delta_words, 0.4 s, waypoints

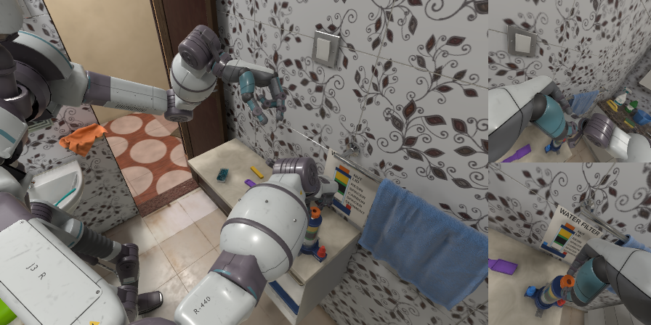R 194 654 528, 1 100 0, 87 -1 50, 16, tips 21 31 153, 24 80 155, 9 55 78. L 54 356 584, 28 64 -72, -93 0 -36, 9, tips 22 -37 154, 24 -79 155, 9 -55 92. Base. Camera 1616, -2 66 75, 100 3 0

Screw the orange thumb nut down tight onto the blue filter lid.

R right 1 down 14 away 1 close 16t502517496i503484496m500500500 L right 0t500501499i501500500m500500499 B500500500
